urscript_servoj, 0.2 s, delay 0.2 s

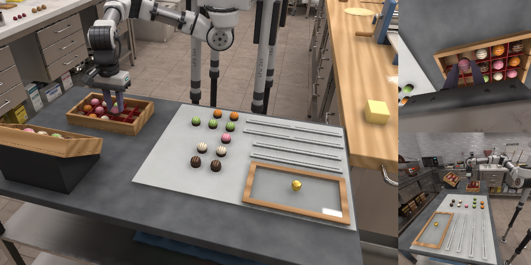R joints 74 109 -89 99 -71 88 20, 707 -193 82, -1 -1 -100, 10 -99 0, 28. Torso joints 613. Base. Camera 1404 371 603, -75 -30 -59, -37 93 0
servoj([1.2841, 1.8956, -1.5587, 1.7350, -1.2472, 1.5445, 0.3453])
rq_move(190)
set_torso([0.613])
set_base([0.000, 0.000, 0.0000])

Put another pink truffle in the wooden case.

servoj([1.2856, 1.8931, -1.5625, 1.7326, -1.2499, 1.5418, 0.3491])
rq_move(201)
set_base([0.000, 0.000, -0.0001])
